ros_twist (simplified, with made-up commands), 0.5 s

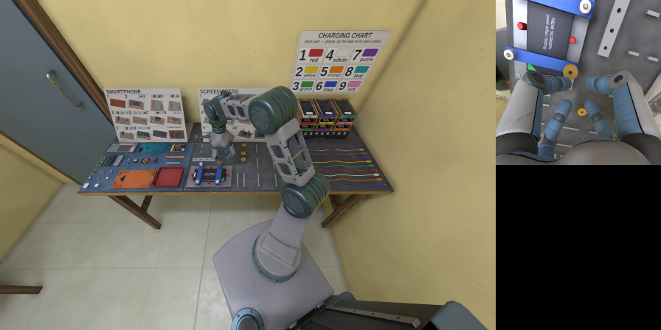R 558 -9 94, 0 0 -100, 55 -84 0, 36, tips 0 -28 157, 28 0 158, 0 28 157, -28 0 158. Base. Head -27 52. Camera 7 129 717, 55 -28 -79, -45 -89 0

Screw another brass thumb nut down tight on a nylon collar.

twist: {linear: {x: 0.030, y: -0.129, z: 0.001}, angular: {x: 0.00, y: 0.00, z: 1.52}}
gripper: {position: 0.036}
thumb: {thumb_x: 0.000, thumb_y: 0.000, thumb_z: 0.000}
index: {index_x: 0.000, index_y: 0.000, index_z: 0.000}
middle: {middle_x: 0.000, middle_y: 0.000, middle_z: 0.000}
ring: {ring_x: 0.000, ring_y: 0.000, ring_z: 0.000}
cmd_vel: {linear: {x: 0.000, y: 0.000}, angular: {z: 0.000}}
head: {pan: 0.00, tilt: 0.00}
